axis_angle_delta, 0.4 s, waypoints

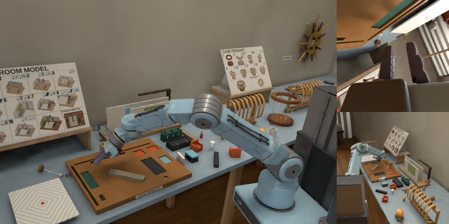R 750 -220 66, 75 15 -65, 3 97 26, 21. Base. Camera 794 752 702, -29 -87 -40, -96 29 7

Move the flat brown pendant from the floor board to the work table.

position: 9.3 -2.4 -0.8; rotation: -0.54 -0.19 -0.82 27.5; gripper: 2.1
base: 0.0 0.0 0.0
